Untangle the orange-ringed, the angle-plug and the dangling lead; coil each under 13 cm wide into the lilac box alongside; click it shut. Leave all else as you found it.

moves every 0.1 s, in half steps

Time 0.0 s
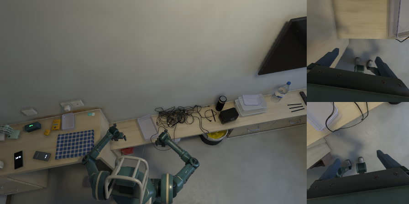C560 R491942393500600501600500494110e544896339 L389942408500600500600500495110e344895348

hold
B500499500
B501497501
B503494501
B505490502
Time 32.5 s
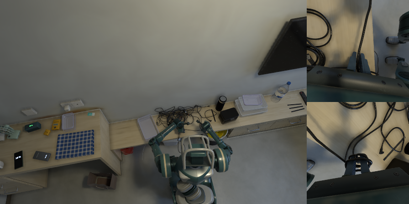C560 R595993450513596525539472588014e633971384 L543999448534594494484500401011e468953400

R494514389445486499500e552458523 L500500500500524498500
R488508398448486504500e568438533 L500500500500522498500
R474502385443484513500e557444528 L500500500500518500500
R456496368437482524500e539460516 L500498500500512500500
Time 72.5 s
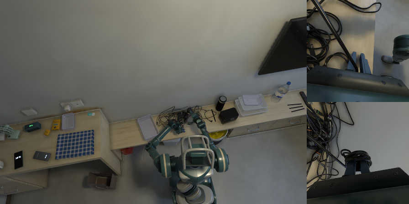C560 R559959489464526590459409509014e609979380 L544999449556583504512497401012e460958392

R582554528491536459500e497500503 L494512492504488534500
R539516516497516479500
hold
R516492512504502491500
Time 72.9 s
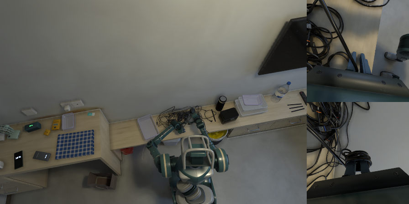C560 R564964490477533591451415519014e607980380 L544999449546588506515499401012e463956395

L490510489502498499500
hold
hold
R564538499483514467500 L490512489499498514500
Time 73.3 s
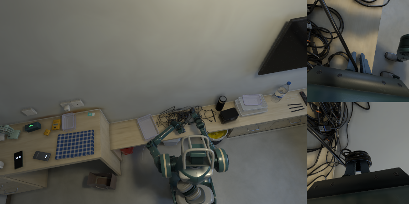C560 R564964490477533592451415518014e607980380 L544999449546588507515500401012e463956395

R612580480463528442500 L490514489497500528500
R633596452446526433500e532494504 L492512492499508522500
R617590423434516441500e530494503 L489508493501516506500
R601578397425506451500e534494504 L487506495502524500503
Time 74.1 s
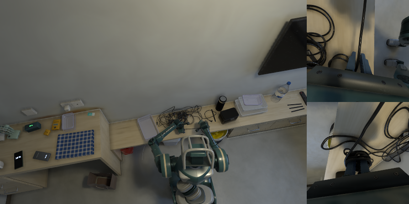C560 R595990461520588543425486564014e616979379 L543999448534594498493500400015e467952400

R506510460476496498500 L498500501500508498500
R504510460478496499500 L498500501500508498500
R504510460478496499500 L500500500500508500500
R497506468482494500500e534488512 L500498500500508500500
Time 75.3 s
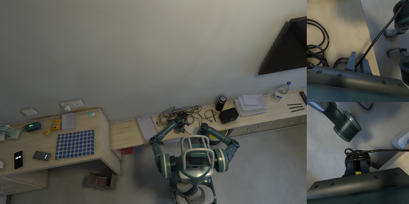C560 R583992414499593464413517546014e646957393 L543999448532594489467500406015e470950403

R400458387432488550500e499480522 L500500500500510500497
R388446403438494559500e493486521 L500500502500510500509
R374428426446502571500e482508508 L500498502500508498500
R368414452456508580500e469534491 L497500503498506493500
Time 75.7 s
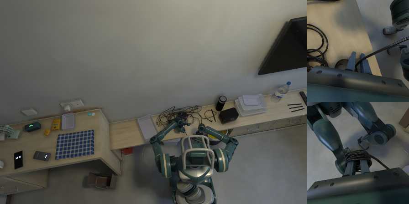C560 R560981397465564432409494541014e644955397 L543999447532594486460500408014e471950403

R365400482469518585500e459554476 L497500503488502472500
R372392510482528584500e454558468 L497498503479500452500
R385386542495540581500e457554467 L497498503479496450500
R401382569506550576500 L499500504484494463500
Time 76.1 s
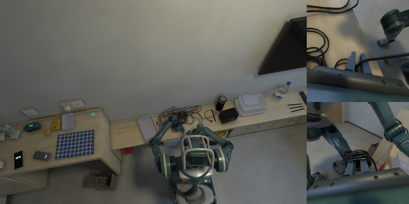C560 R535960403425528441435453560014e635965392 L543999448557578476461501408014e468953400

R421384596516558570500 L499502504491492479500
R444392614521564559500 L500504502496490493500
R468406632526572545500 L500504500499490498500
R485418647530578536500 L500504498500490500500
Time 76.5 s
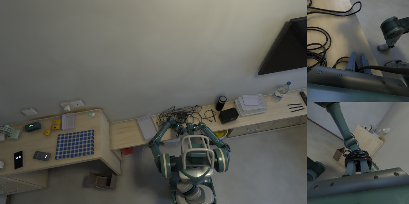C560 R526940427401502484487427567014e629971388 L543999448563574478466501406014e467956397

R506440656531580524500 L502504499500490500500
R522458656532582512500 L500504498498488500500
R537480653529582501500 L500506498498482500500
R549492646529578492500 L499510498500474500500
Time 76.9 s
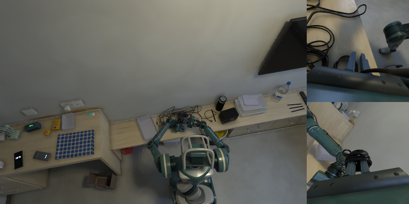C560 R531936458407497537523416549014e627972388 L543998449566574485477500403014e464957396

R560510634525574483500e462518489 L499514494500470502500
R571526630523576475500e428534474 L500518490500470500500
R586544622517576465500e412536471 L501522488502470500500
R604560614511576453500e417526476 L497524485504468501500
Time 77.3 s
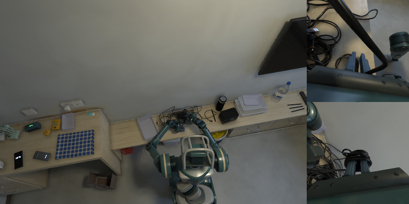C560 R544946480436509576523407530014e616977383 L543997450567575498500497400014e461958393

R621576597502572441500e446514487 L498526481505470514500
R633588573494566433500e472504497 L497526479505478538500
R610578547489550444500e495498505 L497518485507484541500
R554546515491526471500e496500499 L499508498505490522500
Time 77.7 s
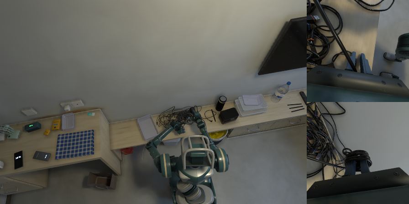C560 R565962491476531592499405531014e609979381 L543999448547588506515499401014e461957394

Re498498501 L497506497
hold
hold
L497506497502500500500
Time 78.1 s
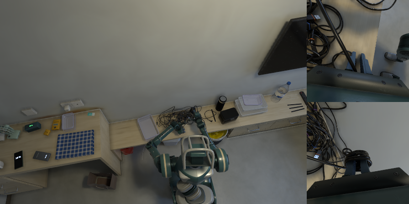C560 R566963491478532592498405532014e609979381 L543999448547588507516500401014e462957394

hold
hold
hold
hold
hold
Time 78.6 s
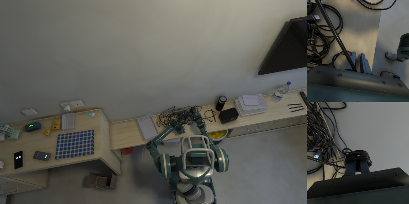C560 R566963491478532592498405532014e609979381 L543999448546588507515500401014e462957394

R552546490479516474500 L495508497499498514497
R600586471458532453500 L495508497495500528500
R621602443441532447500 L497508495496508524500
R608594417432524451500e521500499 L495506495500516510500
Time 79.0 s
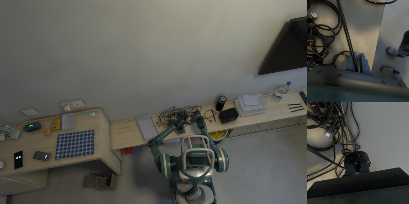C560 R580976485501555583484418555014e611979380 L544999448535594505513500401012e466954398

R595582389424514459500e519500498 L495506497500524502500
R571566377423506471500e515500497 L495506497500528498500
R543544397438502485500 L496504499500522498500
R519528429456500494500 L496506499500514500500
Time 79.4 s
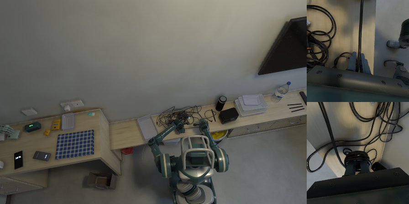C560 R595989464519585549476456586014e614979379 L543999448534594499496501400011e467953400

R508516449470498497500 L498506500500510500500
R505512454474496498500 L498506500500510500500
R505514454474496498500 L498506500500510500500
R500510457473496500500e530490511 L498506500498508500500
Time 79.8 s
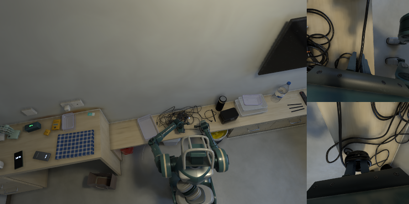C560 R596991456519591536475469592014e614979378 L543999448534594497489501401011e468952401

R499510454473496500500e604456539 L498504501498508500500
R499512444469496501500e652418561 L498504501500512500500
R503516429462498503500e628416551 L498506501500514500500
R498512423459498507500e578434533 L498506501500514500500
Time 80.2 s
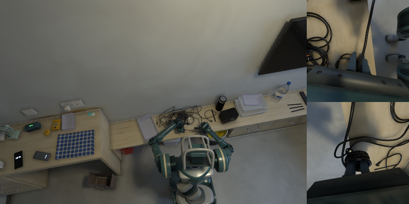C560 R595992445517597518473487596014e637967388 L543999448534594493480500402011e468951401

R494510424459496507500e548454522 L500504502500514500500
R484506414453496509500e536460521 L500506502500514500500
R467500389440494516500e526466519 L500506502500512500500
R446490368430492526500e518468519 L500504502500510500500
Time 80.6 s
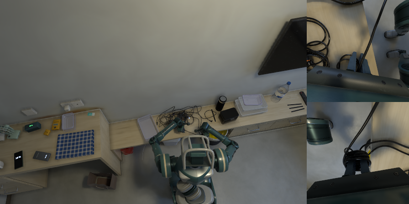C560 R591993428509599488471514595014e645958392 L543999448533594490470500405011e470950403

R428482363426492534500e510474519 L500506502500510500500
R411468374426492542500e501478521 L500506502500510498500
R395454388430496551500e495484521 L500504502500508498500
R382438408438500561500e483504510 L499506504500508498500
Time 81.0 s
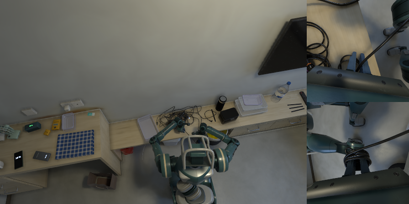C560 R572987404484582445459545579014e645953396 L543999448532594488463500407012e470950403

R374422433448508570500e471532493 L499506504499508498500
R370408458457516576500e462548480 L497504503494506484500
R371398489469524579500e454560470 L499502504481502458500
R380390520483534578500 L497502505476498447500
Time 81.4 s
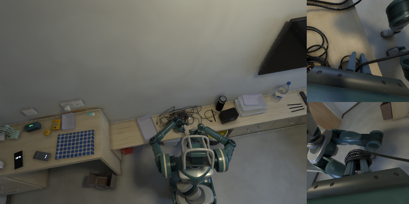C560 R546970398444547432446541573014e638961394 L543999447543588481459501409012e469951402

R394384548494544575500 L496502507480494456500
R412380573504554569500 L499504506486492472500
R434384595512560561500 L499506506493490488500
R456394615518566552500 L499506504497490495500
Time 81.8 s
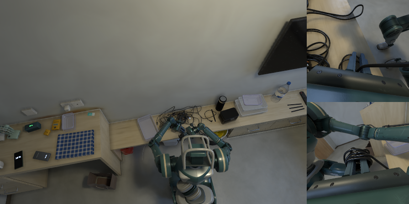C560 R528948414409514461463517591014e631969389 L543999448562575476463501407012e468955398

R476408632521572542500 L500506502498490500500
R496428645524576530500 L500508498498490500500
R509450626521566517500 L500510498498490500500
R510466570514538510500
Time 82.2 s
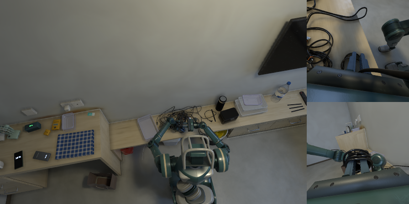C560 R527936441400498509509501600014e628971388 L543998449564574480470501405012e466956397

R497498479498490500500 L500502498500502500500
hold
L502506499
hold
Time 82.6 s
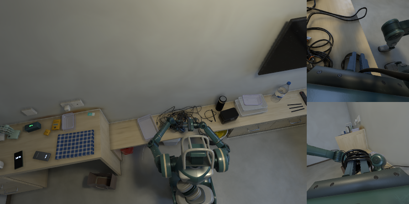C560 R526936439400498505505501600014e628971388 L543998449564574480469501405012e466956397

hold
R513488559511530505500 L501514494500494500500
R527478620519562507500 L502520490498486500500
R541484644522576501500 L500522492498478500500
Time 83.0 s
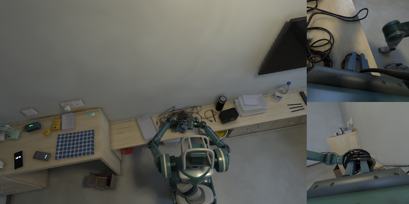C560 R529936450403497524524498597014e628972387 L543997449565574482473501404012e465957396

R552492642522576493500e468514494 L498526491500472502500
R569510640521578482500e433532480 L499530485501468502500
R586524640519580474500e412536475 L498534481502468500500
R602538630516578461500e411528476 L497540477506470499500
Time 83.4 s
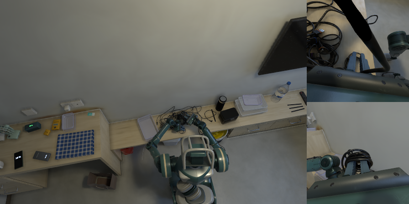C560 R539945474426506567566487574014e617978382 L544995451566575494495496400012e462957394

R619550619512576451500e431514489 L496544472510472500500
R497492497501498502500e504498501 L500500500500502500500
R473468477503480515500 L498496501505508495500
R469482474
